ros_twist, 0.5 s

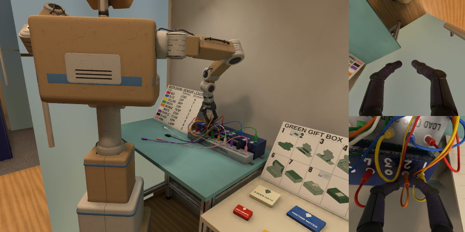R 388 -502 956, 29 -18 -94, 66 75 6, 5, tips 0 -12 145, 0 10 146. L 342 199 1130, 33 10 -94, -27 96 1, 20, tips 0 18 146, 0 -18 147. Base. Camera -833 -297 1352, 96 2 -29, 3 -100 3

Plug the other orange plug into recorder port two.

right_twist: {linear: {x: 0.000, y: 0.000, z: -0.010}, angular: {x: 0.00, y: 0.00, z: 0.00}}
right_gripper: {position: 0.000}
right_thumb: {thumb_x: 0.000, thumb_y: 0.000, thumb_z: 0.000}
right_index: {index_x: 0.000, index_y: -0.001, index_z: -0.002}
left_twist: {linear: {x: 0.000, y: 0.001, z: 0.000}, angular: {x: 0.00, y: 0.00, z: 0.00}}
left_gripper: {position: 0.021}
left_thumb: {thumb_x: 0.000, thumb_y: 0.000, thumb_z: 0.000}
left_index: {index_x: 0.000, index_y: 0.000, index_z: 0.000}
cmd_vel: {linear: {x: 0.000, y: 0.000}, angular: {z: 0.000}}
